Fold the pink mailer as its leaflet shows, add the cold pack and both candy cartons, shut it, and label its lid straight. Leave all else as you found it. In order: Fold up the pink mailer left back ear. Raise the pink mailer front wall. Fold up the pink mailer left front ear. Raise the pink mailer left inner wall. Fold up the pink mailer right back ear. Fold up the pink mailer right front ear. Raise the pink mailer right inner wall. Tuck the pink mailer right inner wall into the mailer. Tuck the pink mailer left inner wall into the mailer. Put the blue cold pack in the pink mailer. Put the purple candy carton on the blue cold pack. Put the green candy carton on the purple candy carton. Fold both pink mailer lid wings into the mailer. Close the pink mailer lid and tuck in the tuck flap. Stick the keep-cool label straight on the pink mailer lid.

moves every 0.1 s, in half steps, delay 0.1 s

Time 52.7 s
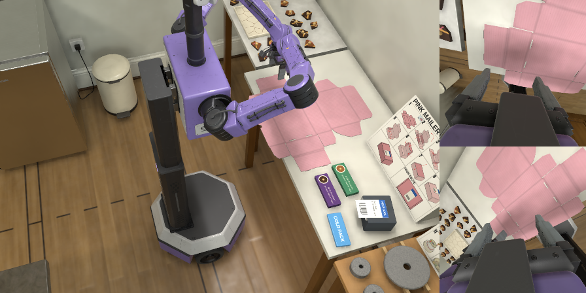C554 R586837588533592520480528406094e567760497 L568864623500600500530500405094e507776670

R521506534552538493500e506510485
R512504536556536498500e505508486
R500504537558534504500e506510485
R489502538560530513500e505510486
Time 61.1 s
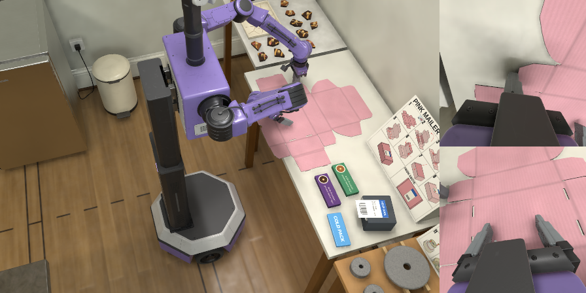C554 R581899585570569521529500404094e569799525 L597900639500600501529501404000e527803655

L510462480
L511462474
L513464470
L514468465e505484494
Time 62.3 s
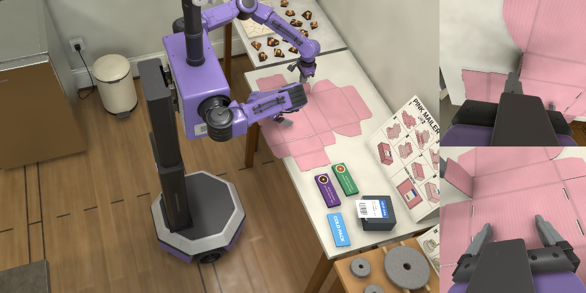C554 R581899585570569521529500404094e569799525 L602887623500600499529499404000e531796650

L501496554446500485510
L500498557440500483508
L501500554437500482514
L504506542436500481500
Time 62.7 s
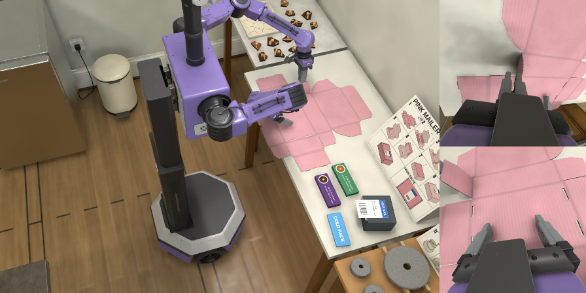C554 R581899585570569521529500404094e569798525 L602886629507596472528471408006e523801661

L507510532436500481510
L511514524440500483500
L510514520446500485504
L508512514459500488500
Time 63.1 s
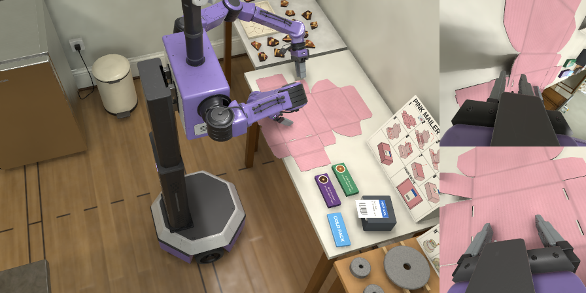C554 R581899585570569521529500404094e569798525 L602887635517576438522436427034e516814664

L506510508471500492500
hold
hold
hold
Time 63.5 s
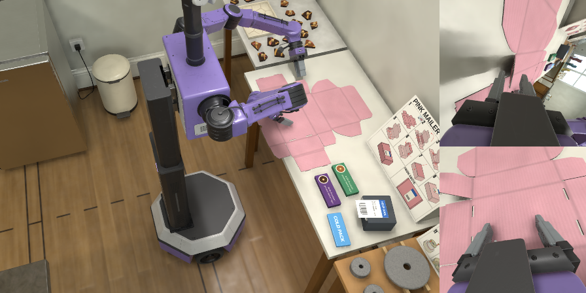C554 R581899585570569521529500404094e569798525 L603888637521565427519424438034e516819662

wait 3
L506504501
hold
L506504501
hold
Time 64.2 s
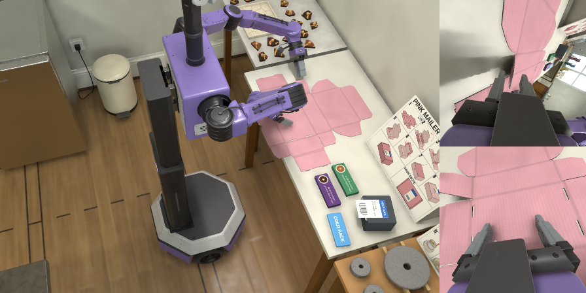C554 R581899585570569521529500404094e569799525 L603888636521565426519424438034e517819662

L504504502
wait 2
L505508496497500500500
L506514491
L508520484496500501500
L510524477497500500497
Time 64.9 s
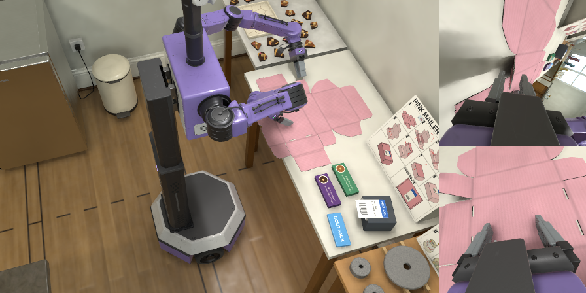C554 R581899585570569521529500404094e569799525 L603889636521564426519423439034e517820661

L512528473500500500500
L513528470503500500496e510518483
L513530468504500502500
L514528469505500504493
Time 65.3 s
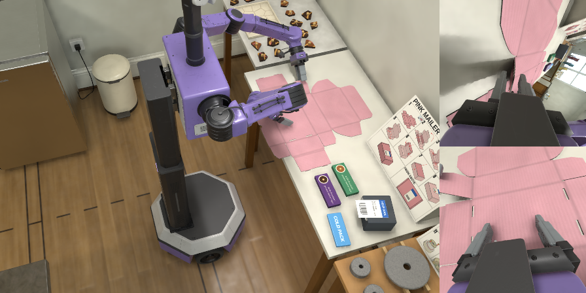C554 R581899585570569521529500404094e569798525 L604892632521563425518423439028e519822658

L514528469507500502500
L514526472508500501494
L512524473508500501500
L510520477508500501495
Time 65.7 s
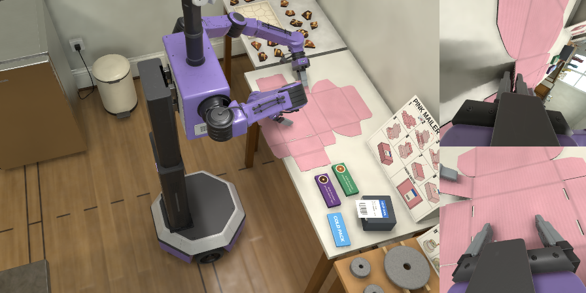C554 R581899585570569521529500404094e569799525 L606896627520566428519425437015e521824655

L509514486
L507506492504500499500
L503498498504504492500
L500492500506508485500
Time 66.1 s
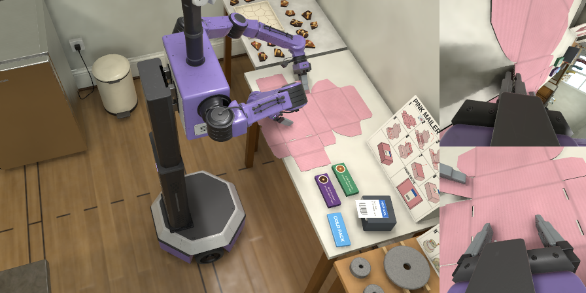C554 R581899585570569521529500404094e569799525 L607898624520569430519427434009e522824653

L498486501508514477500
L494482502508518474500
L492478503507524472500
L490476503505530474500
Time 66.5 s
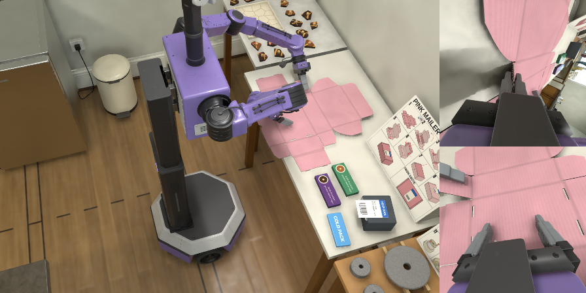C554 R581899585570569521529500404094e569799525 L606897623523569432508429430010e519822658

L488474504507532472500
L485474504510534470500
L484472502514534465497
R499522496 L481472502515534459506e462492536
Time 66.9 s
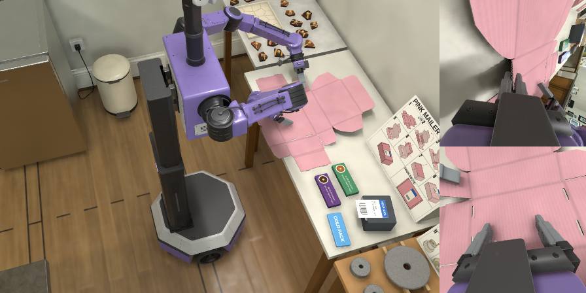C554 R581899585570569521529500404094e569798525 L604894623522569431485433428012e516820662

L478474501513534450500e448498541
L476478501513532443500e435506543
R499526496498500507500 L473478500510532433500e427514542
L472482499509534426500e421524534
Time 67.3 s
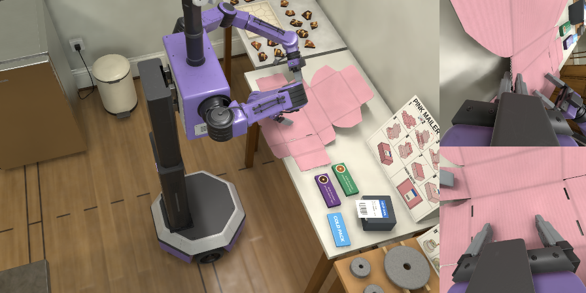C554 R581899585570568521529500404094e569798525 L600890623528569433457446427013e508820668

R499526496 L470486497509542418500
L470490497509550416500
L471494494515562414500
L472498493521570414500
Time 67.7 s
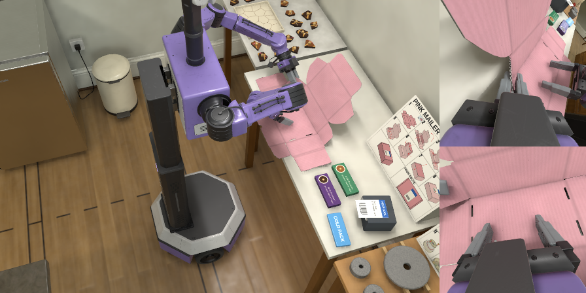C554 R581898585570569521529500404094e569798525 L595888623542556429423480439014e494826672

L474500492529574416500
L474502489534570422500
L483500488528552444500
Le501512494
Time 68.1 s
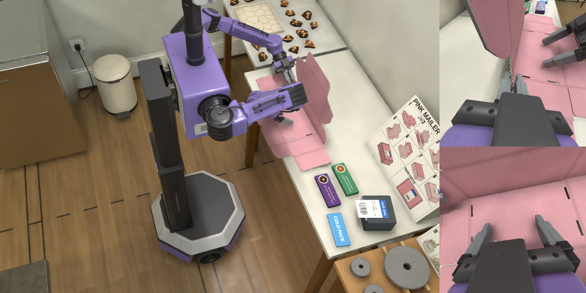C554 R581898585570569521529500404094e569798525 L590889623539549422408522468013e492830671

hold
R502502499498500501500 L503504500500498503500e500500500
L503504500
hold
